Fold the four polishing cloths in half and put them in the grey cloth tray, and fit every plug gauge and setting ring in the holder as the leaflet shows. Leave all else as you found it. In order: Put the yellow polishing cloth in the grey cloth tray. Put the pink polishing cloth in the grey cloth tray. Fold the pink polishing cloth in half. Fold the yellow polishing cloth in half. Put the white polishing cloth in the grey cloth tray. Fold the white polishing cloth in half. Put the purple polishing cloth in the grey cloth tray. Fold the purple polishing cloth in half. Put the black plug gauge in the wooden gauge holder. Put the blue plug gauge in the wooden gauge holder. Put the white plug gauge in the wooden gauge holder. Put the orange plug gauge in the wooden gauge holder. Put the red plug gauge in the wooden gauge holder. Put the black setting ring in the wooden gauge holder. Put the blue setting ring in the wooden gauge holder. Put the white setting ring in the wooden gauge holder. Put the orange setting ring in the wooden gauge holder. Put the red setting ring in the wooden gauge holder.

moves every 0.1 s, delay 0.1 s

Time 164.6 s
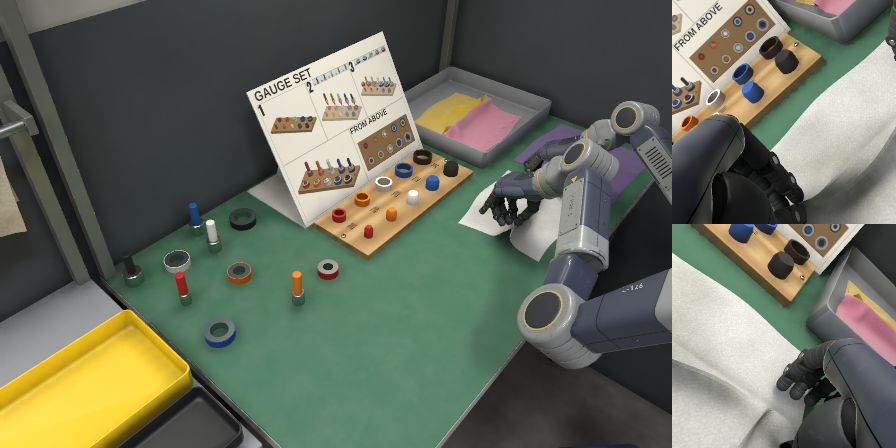C541 R619690499496600501420497559054t515512624i521581625m504581625r487582622l473584609e668669419 L590682464500600506563505423000t516471623i521457623m504458623r488453621l472412610e579653369

Rt500501500i500499500m500499500r500499500l500498500
Rt500505500i500495500m500495500r500495500l500494500
R501500499
Rt500505500i500495500m500495500r500495500l500494500
Rt500504500i500495500m500495500r500495500l500494500
Rt500504500i500495500m500495500r500495500l500494500
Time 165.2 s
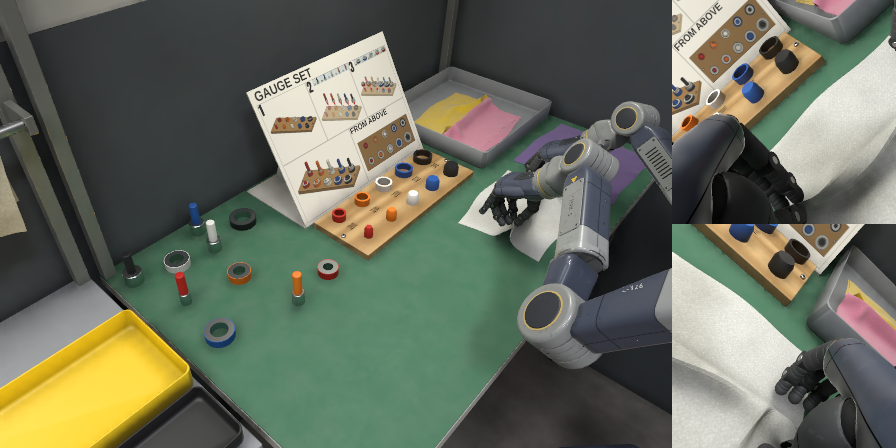C541 R620690499496600501420497559043t515517624i521576625m504576625r487576622l472577609e668669419 L590682464500600506563505423000t516471623i521457623m504458623r488453621l472412610e579653369

Rt500504500i500495500m500495500r500495500l500494500
Rt500504500i500495500m500495500r500494500l500495500
Rt500504500i500495500m500495500r500494500l500495500
Rt500504500i500495500m500495500r500494500l500495500
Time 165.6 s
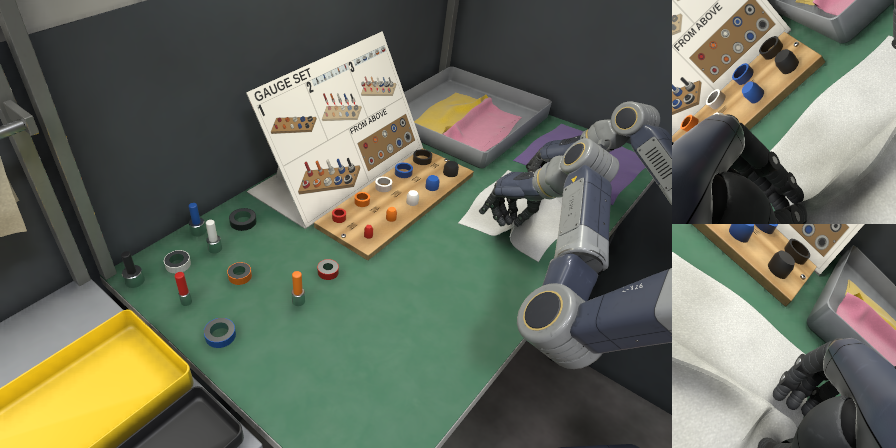C541 R620690499496600501420497559031t515523624i521569625m504569625r487568622l472569609e668669419 L590682464500600506563505423000t516471623i521457623m504458623r488453621l472412610e579653369

Rt500505500i500495500m500495500r500494500l500495500
Rt500505500i500495500m500495500r500494500l500495500
Rt500505500i500495500m500495500r500494500l500495500
Rt500505500i500495500m500495500r500494500l500495500
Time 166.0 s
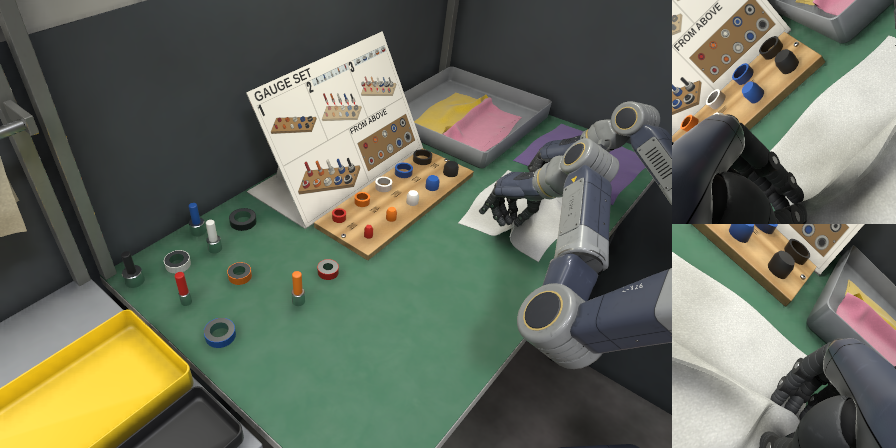C541 R620690499496600501420497559021t515527625i521563625m504563625r487562622l472563609e668669419 L590682464500600506563505423000t516471623i521457623m504458623r488453621l472412610e579653369

Rt500505500i500495500m500495500r500494500l500495500
R500501499t500505500i500494500m500495500r500494500l500495500
R500502499t499505500i500494500m500495500r500494500l500495500
R500502499t499506500i500494500m500495500r500494500l501495500
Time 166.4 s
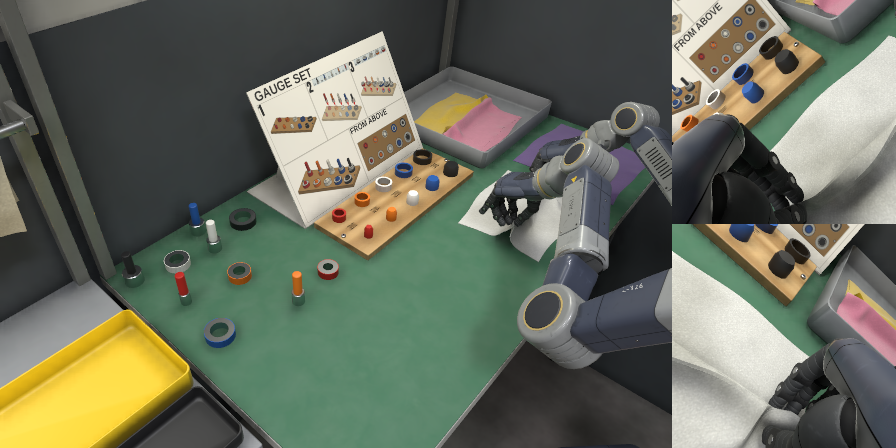C541 R619690499496600501420497559008t515533625i521556626m504556625r487554622l472556609e668669419 L590682464500600506563505423000t516471623i521457623m504458623r488453621l472412610e579653369

R500502499t500506500i500494500m500495500r500494499l501495500
R500503500t500507499i500494499m500495500r500495499l500495500
R500503500t500504499i500494498m500495500l500496500
Rt500503499m500495500
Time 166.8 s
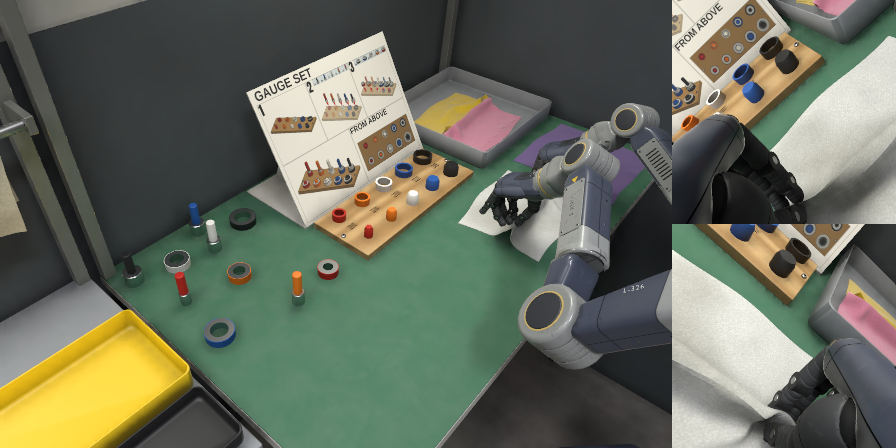C541 R619690499496600501420497559001t515535625i521550625m504551626r487547621l472550609e668669419 L590682463500600506563505423000t516471623i521457623m504458623r488453621l472412610e579653369

Rt501514496i499494498m500498498
R501502500t503529489i498488495m501495496
Rt505542479i497481490m501492494
Rt506542477i498479489
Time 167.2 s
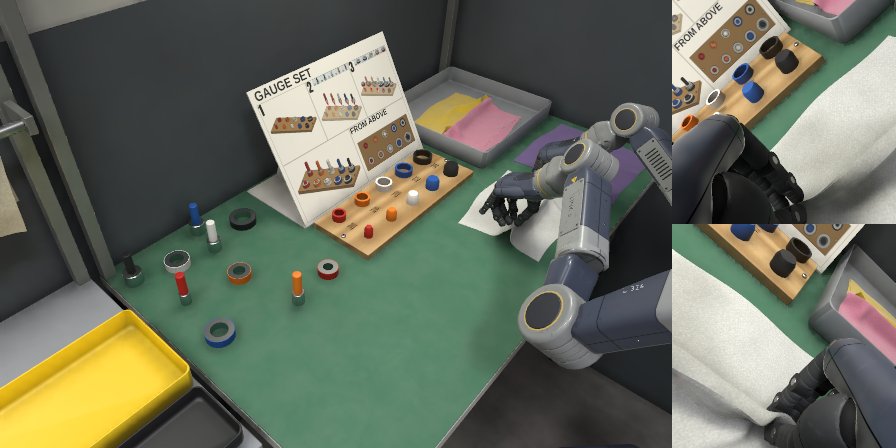C541 R619690499496600500419497559000t515537625i521550625m505550625r487547621l472549609e668669419 L590682464500600506563505423000t516471623i521457623m504458623r488453621l472412610e579653369

R500503500m500491495
hold
Rt506539478
hold
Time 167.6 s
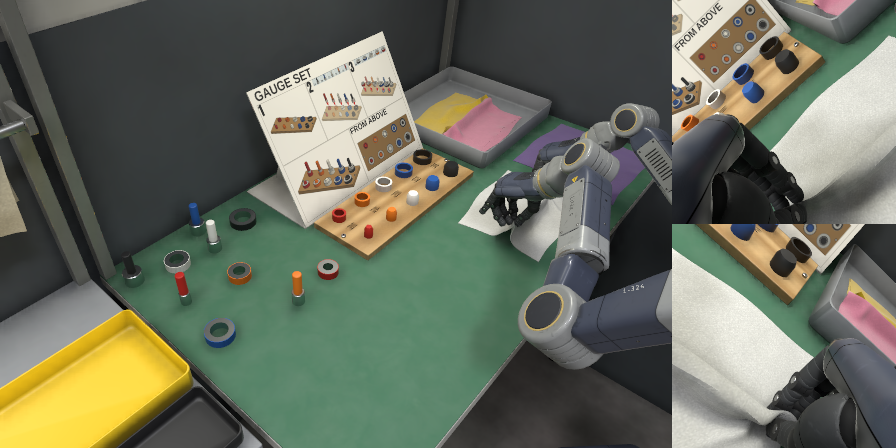C541 R620691499496600501420497559000t514539624i521550626m503550625r487547621l472549609e668670419 L590682464500600506563505423000t516471623i521457623m504458623r488453621l472412610e579653369

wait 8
R500503500
hold
R500502500
hold
hold
hold
hold
hold
hold
R500503500
hold
hold
R500499500 L500497500
R500495500 L500494500
R500489500t506538479 L500490500
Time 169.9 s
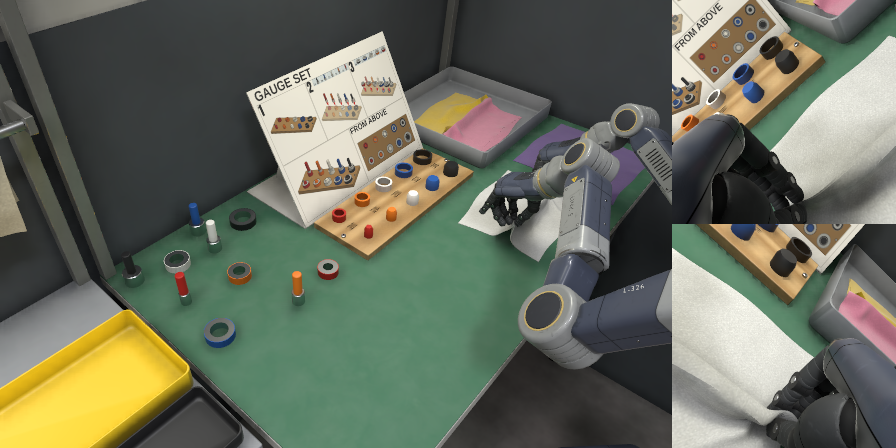C541 R620691499497600500420497559000t514539624i521551626m503550625r487547621l472549609e668670419 L590682464500600506563505423000t516471623i521457623m504458623r488453621l472412610e579652369

R501483499 L500486499
R502479498 L500482499
R501477498 L500481500
R501476499 L500481501500501499500
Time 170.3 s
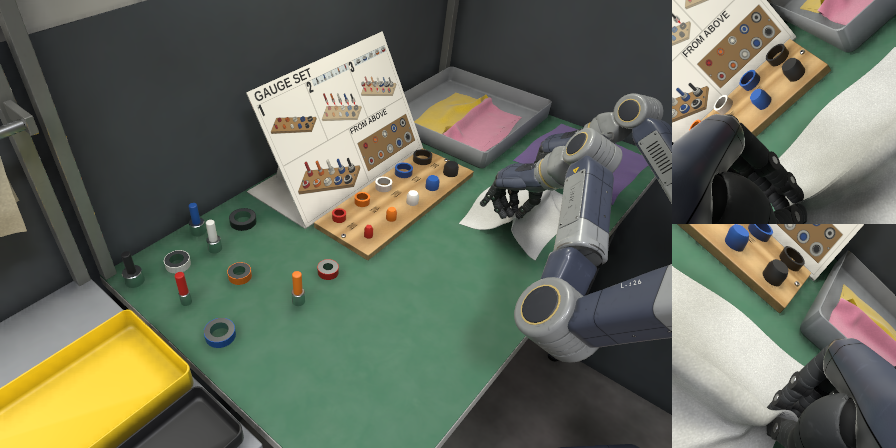C541 R620683499496600501420496559000t514540624i521551626m503550625r487547621l472549609e664668421 L589675464500600506563505423000t516471623i521457623m504458623r488453621l472412610e577650372

R501476499500501500500 L499481500500501498500e493490506
R501476499499501500500 L499481500
R501476499499501500500 L498480500500501499500
R501476499499501500500 L499480500500501498500
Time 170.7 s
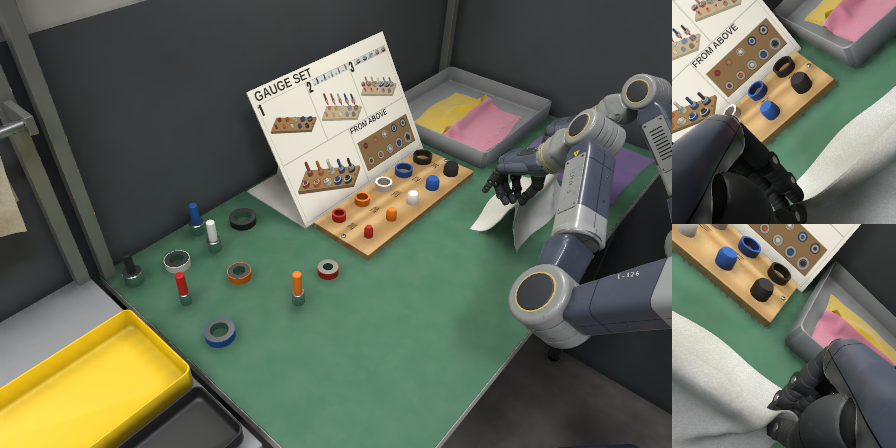C541 R620674499496600500420497560000t514540624i521551626m503550625r487547621l472549609e660666424 L589668464501600506563503422000t516471623i521457623m504458623r488453621l472412610e575647373

R502477499499502500500 L500481500500501498500
R502477499 L500481501501501499500
R501476498499501500500e483488509 L500481500501501499500
R501476498498501500500e482486509 L499480500500501498500
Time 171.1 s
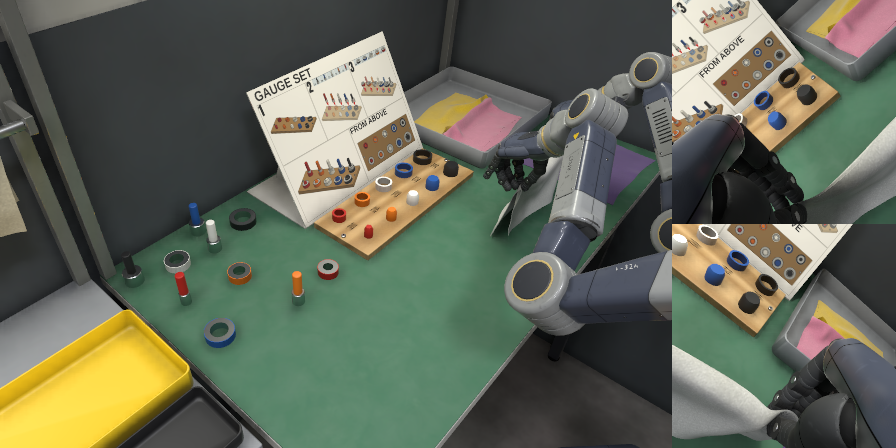C541 R620664499496600499421497562000t514540624i521551626m503550625r487547621l472549609e654662428 L589660465504600506561502421000t516471623i521457623m504458623r488453621l472412610e574644376

R502476499499502500500 L499480500
R502477499499502500500 L499481500500501499500
R502477499 L500481500500501498500
R501479499499501500500 L500482500
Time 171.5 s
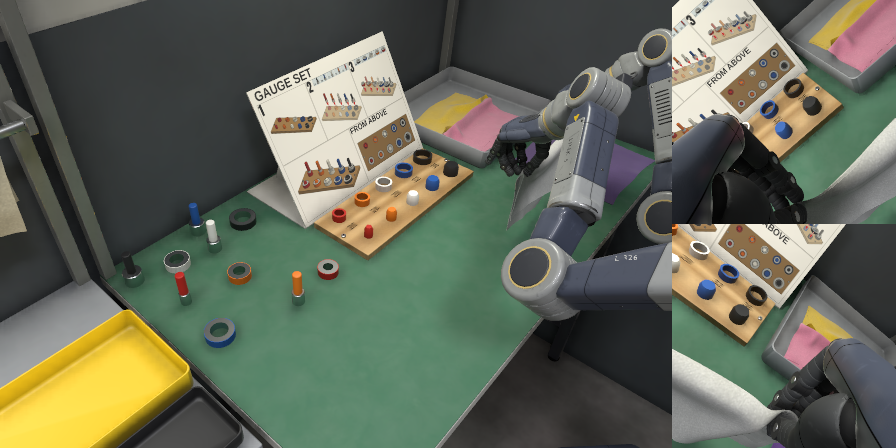C541 R621654499496600497423498564000t514540624i521551626m503550625r487547621l472549609e647656432 L588651465506600506560501420000t516471623i521457623m504458623r488453621l472412610e573639379

R501482499 L499485500
R501486499499501499500 L500489500501501499500
R501490499 L500492500
R501495499
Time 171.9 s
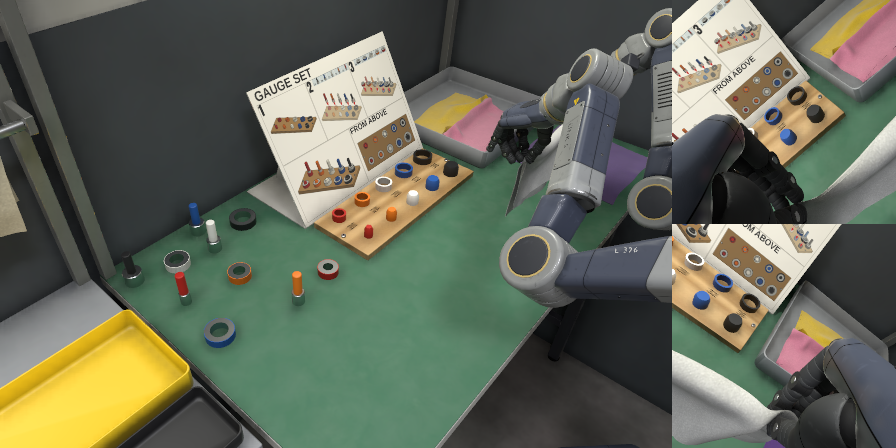C541 R621646499496600496424500565000t514540624i521551626m503550625r487547621l472549609e643652436 L588645466508599506560500420000t516471623i521457623m504458623r488453621l472412610e572636381

R501498499
hold
L501499499
hold
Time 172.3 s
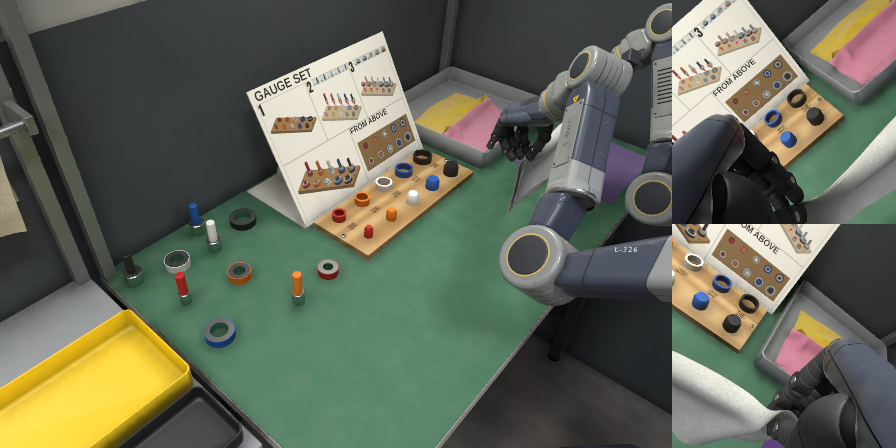C541 R621645499497600496424500565000t514540624i521551626m503550625r487547621l472549609e643651437 L588644466509599506559500420000t516471623i521457623m504458623r488453621l472412610e572636381

hold
L501499498
Le497497500
hold
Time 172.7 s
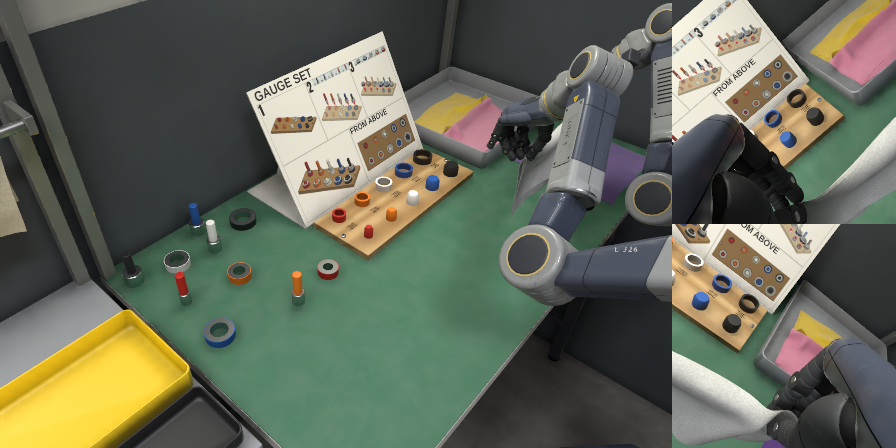C541 R621645499497600496424500565000t514540624i521551626m503550625r487547621l472549609e643651437 L588644466509599506559500420000t516471623i521457623m504458623r488453621l472412610e571635381

hold
hold
hold
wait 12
B502497500
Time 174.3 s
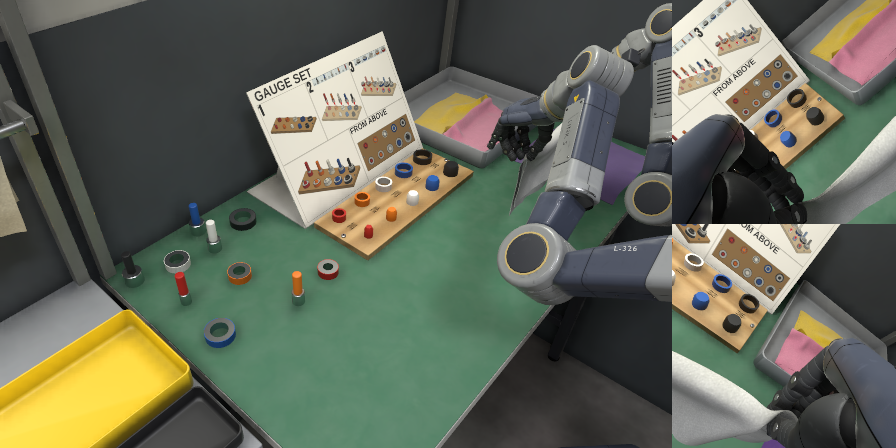C541 R621645499497600496424500565000t514540624i521551626m503550625r487547621l472549609e642651437 L588644466509599506559500420000t516470623i521457623m504458623r488453621l472412610e571635381

B507490500
B514481500
R501501503 B522472500
B528464500
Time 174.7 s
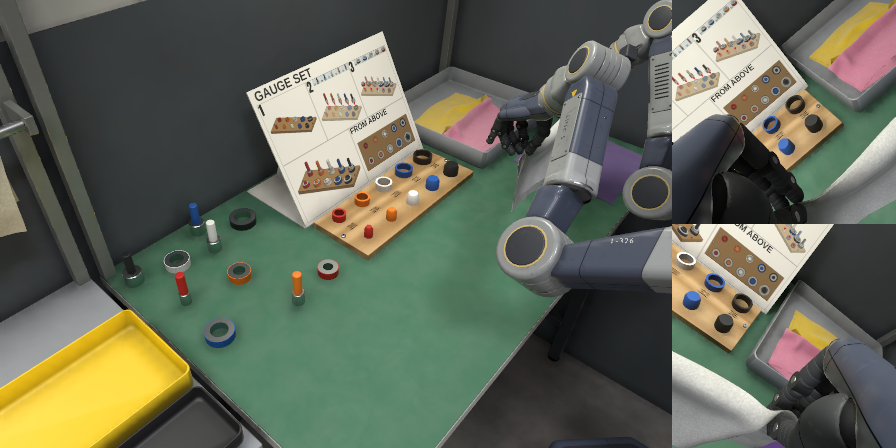C541 R622644507497600496424500565000t514540624i521551626m503550625r487547621l472549609e643651447 L589644474509599507559500420000t516470623i521457623m504458623r488453621l472412610e572635390

B532457500
B536452500
R502499498500500501500 B538449500
B538449500
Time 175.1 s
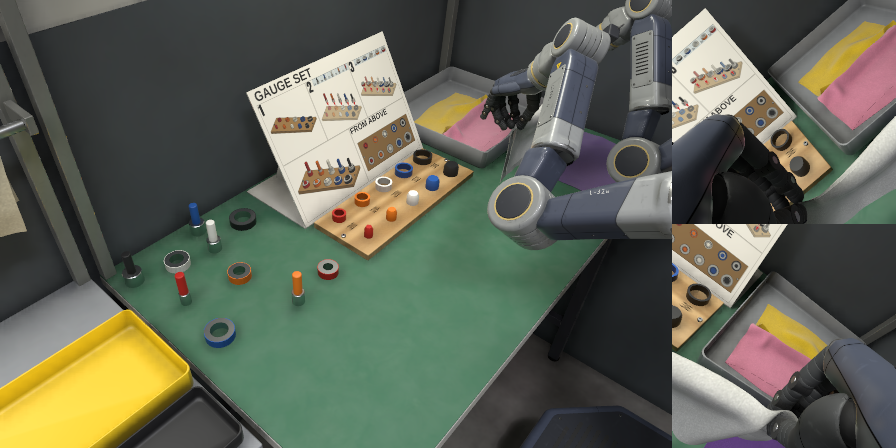C541 R624645530497600496424500565000t514540624i521551626m503550625r487547621l472549609e645651465 L591644497509599507559500420000t516470623i521457623m504458623r488453621l472412610e574635409

L501499499 B538450500
B536452500
B533456500
B528463500
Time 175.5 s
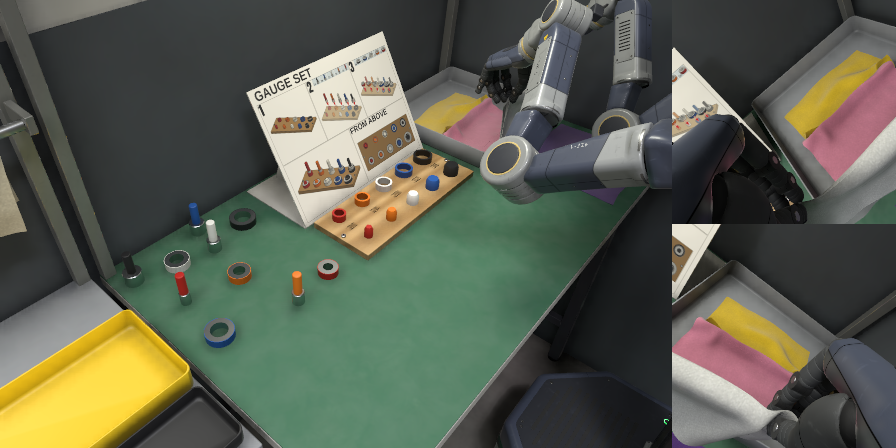C541 R626645557496600496424500565000t514540624i521551626m503550625r487547621l472549609e648651492 L593644524509599506559500420000t516470623i521457623m504458623r488453621l472412610e576635436

R501498497 B523471500
B516479500
B509488500
hold
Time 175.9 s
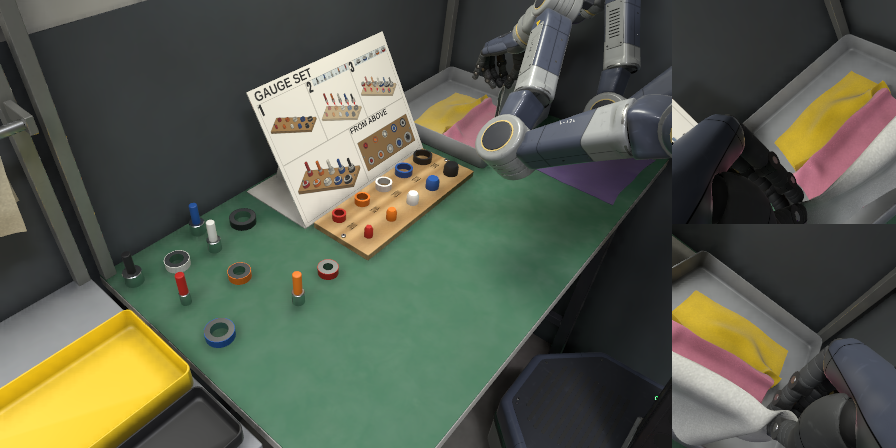C541 R628645573496600495424500565000t514540624i521551626m503550625r487547621l472549609e649651510 L595644540509599506559500420000t516470623i521457623m504458623r488453621l472412610e578635454

hold
hold
hold
hold
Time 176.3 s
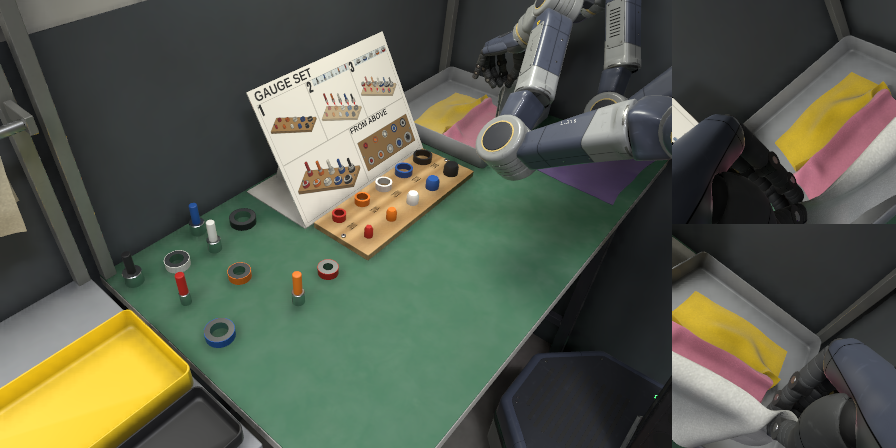C541 R628644571496600496424500565000t514540624i521551626m503550625r487547621l472549609e649651510 L595644538509599507559500420000t516470623i521457623m504458623r488453621l472412610e578635454

hold
hold
hold
hold
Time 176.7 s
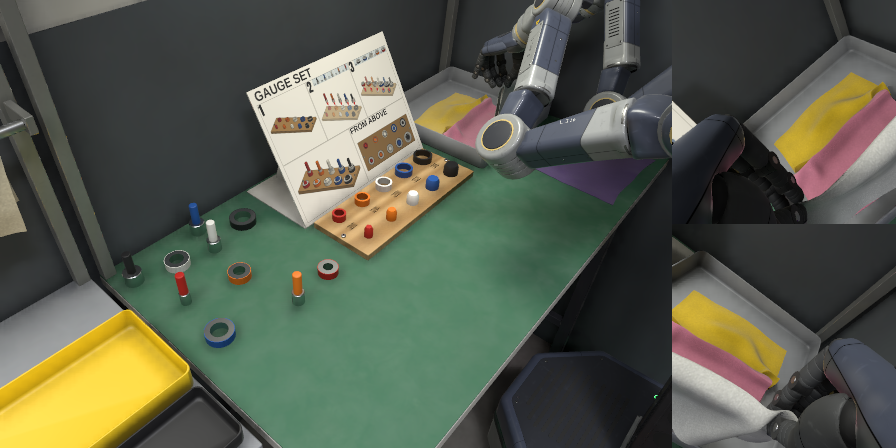C541 R628645572496600496424500565000t514540624i521551626m503550625r487547621l472549609e649651510 L595644539509599506559500420000t516470623i521457623m504458623r488453621l472412610e578635454

hold
hold
hold
hold
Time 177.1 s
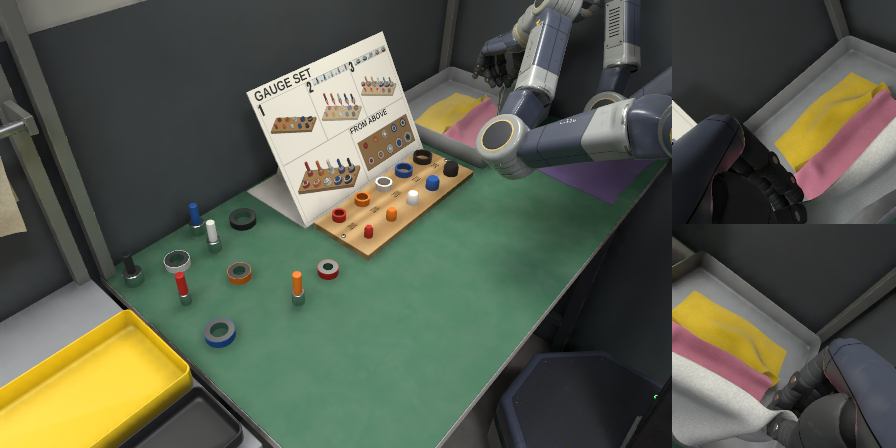C541 R628645572496600496424500565000t514540624i521551626m503550625r487547621l472549609e649651510 L595644539509599507559500420000t516470623i521457623m504458623r488453621l472412610e578635454

hold
hold
hold
hold
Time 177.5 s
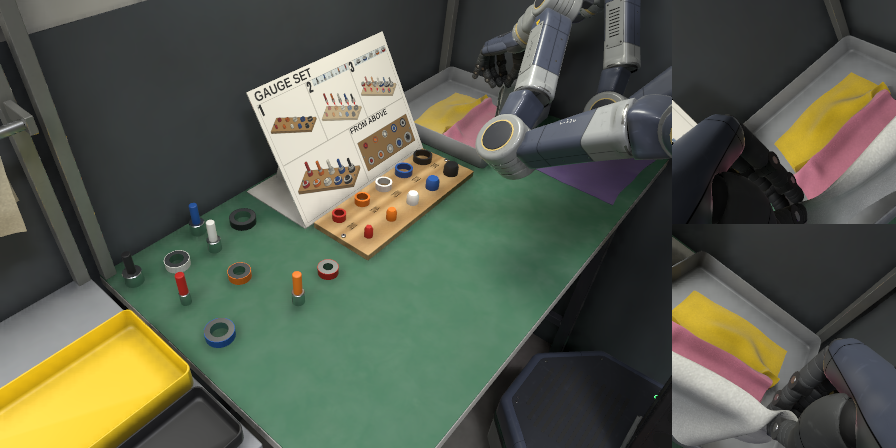C541 R628645572496600496424500565000t514540624i521551626m503550625r487547621l472549609e649651510 L595644539509599507559500420000t516470623i521457623m504458623r488453621l472412610e578635454

hold
hold
hold
hold
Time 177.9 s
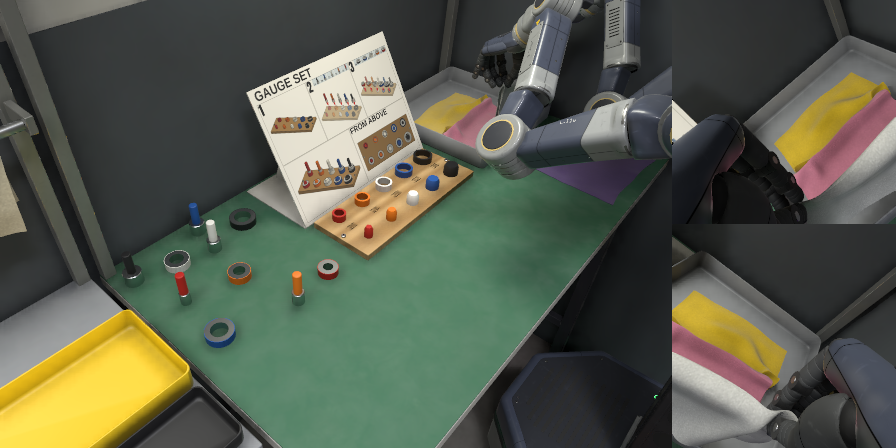C541 R628645572496600496424500565000t514540624i521551626m503550625r487547621l472549609e649651510 L595644539509599507559500420000t516470623i521457623m504458623r488453621l472412610e578635454

hold
hold
hold
hold
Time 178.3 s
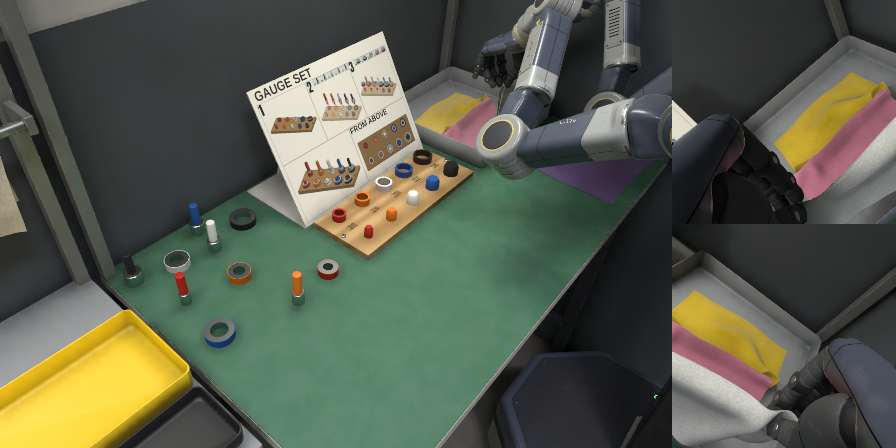C541 R628645572496600496424500565000t514540624i521551626m503550625r487547621l472549609e649651510 L595644539509599507559500420000t516470623i521457623m504458623r488453621l472412610e578635454

hold
hold
hold
hold
hold
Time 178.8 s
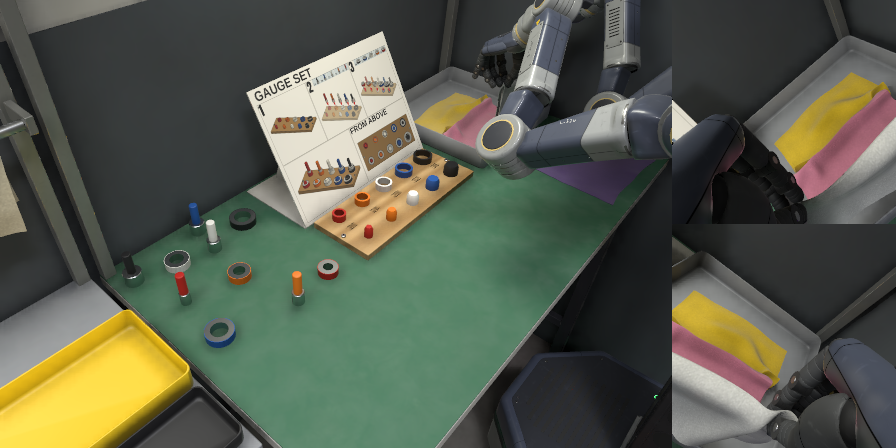C541 R628645572496600496424500565000t514540624i521551626m503550625r487547621l472549609e649651510 L595644539509599507559500420000t516470623i521457623m504458623r488453621l472412610e578635454

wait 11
R501502499 L501502499
R502504499 L502504499
R503507499 L502507499
R503509500 L503510499
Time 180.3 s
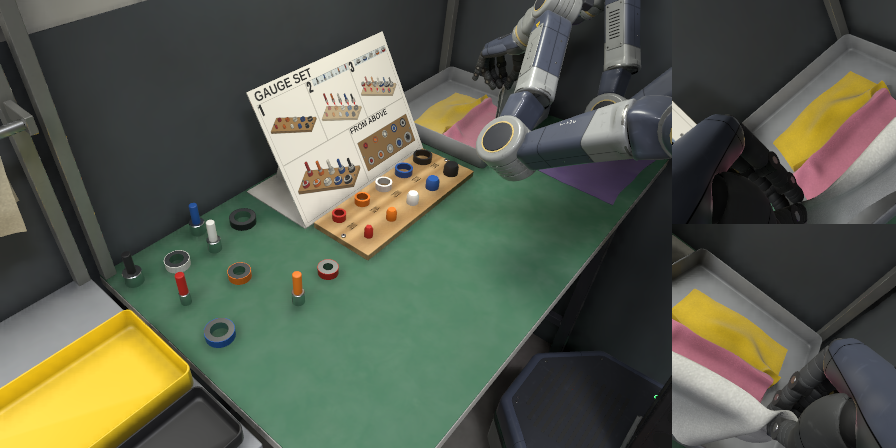C541 R628647572496600496424500565000t514540624i521551626m503550625r487547621l472549609e650652510 L595646539509599507559500420000t516470623i521457623m504458623r488453621l472412610e578636454

R503512500 L503513499
R502514500 L503514499
R501515499 L501515499
R501514500 L500515499
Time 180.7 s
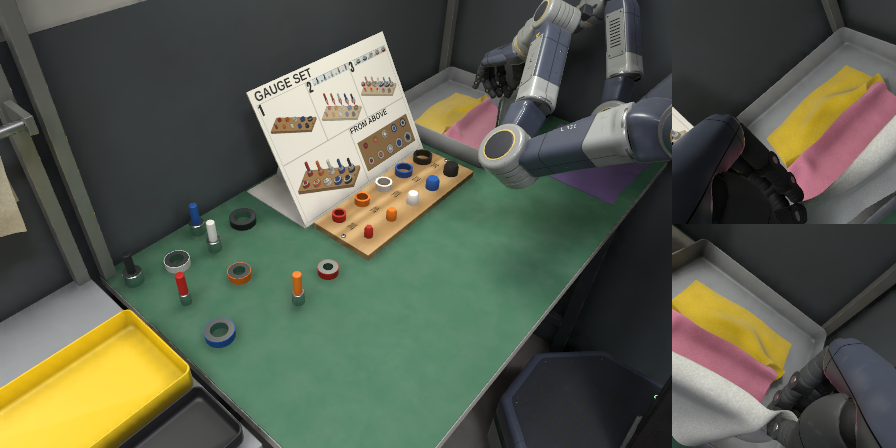C541 R629653572496600496424500565000t514540624i521551626m503550625r487547621l472549609e654656507 L596652539509599506559500420000t516470623i521457623m504458623r488453621l472412610e580640452

R499514501 L499515500
R497514502500500499500 L498514501
R496513503 L496513503
R494511505500500499500 L495512505499499499500
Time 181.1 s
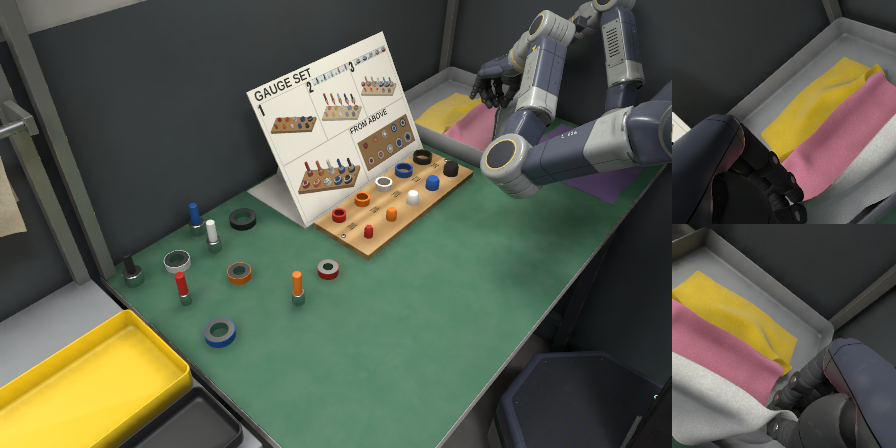C541 R628659574497600496424501565000t514540624i521551626m503550625r487547621l472549609e656659505 L595659540509599506559500420000t516470623i521457623m504458623r488453621l472412610e581643450

R493511506 L494512506
R493511506499500499500 L493511506499500499500
R493511506 L492511506
R493509507 L492510506500500499500
